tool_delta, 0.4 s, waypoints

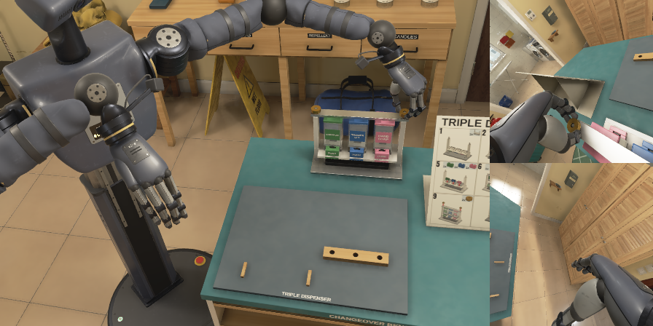R -235 678 624, 0 100 0, 64 0 -77, 96, tips 15 -12 123, 21 106 124, 4 106 125, -13 107 122, -28 104 102. L 332 910 1085, 0 100 1, -66 -1 75, 19, tips 16 -30 124, 24 -63 125, 6 -65 125, -10 -42 56, -22 -42 51. Base. Camera 1123, -8 70 71, 99 12 0

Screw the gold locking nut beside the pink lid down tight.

R501500500 L498499500500500562485t499489497i499505499m500505498r500500500l501501501 B500500500
